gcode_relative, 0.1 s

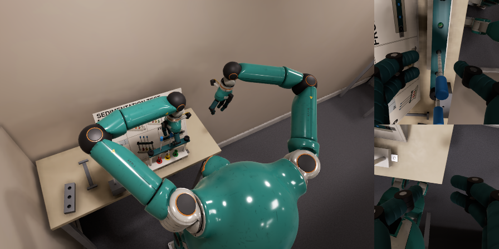R 419 -121 1100, 1 0 -100, 34 -94 0, 34, tips 0 -26 145, 12 25 147, -12 25 146. L 362 127 1051, 0 0 -100, -99 -14 0, 43, tips 0 30 145, 12 -30 146, -12 -29 146. Base. Camera -137 381 1888, 52 -33 -79, -37 -92 14

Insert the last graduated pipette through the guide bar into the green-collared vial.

T1 G91 G1 X0.0 Y0.0 Z0.0 A0.0 B0.0 C0.0 S34.4
T2 G91 G1 X0.0 Y0.1 Z13.5 A0.0 B0.0 C0.0 S26.2
T2 M100 (thumb) 0.0 1.4 0.0
T2 M100 (index) 0.0 -2.4 0.0
T2 M100 (middle) 0.0 -2.4 0.0
